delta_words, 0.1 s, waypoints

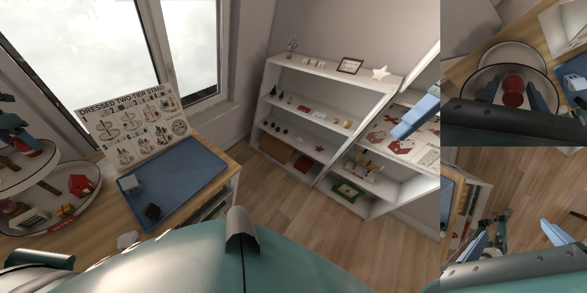R 362 157 181, 0 100 0, 99 0 -11, 110. L -654 356 347, -1 100 0, 100 1 -3, 55. Base. Head 6 46. Camera 581, 0 72 70, 100 0 0

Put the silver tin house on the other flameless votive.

R left 1 L right 1 up 27 tipaway 0 B500500500 E500499
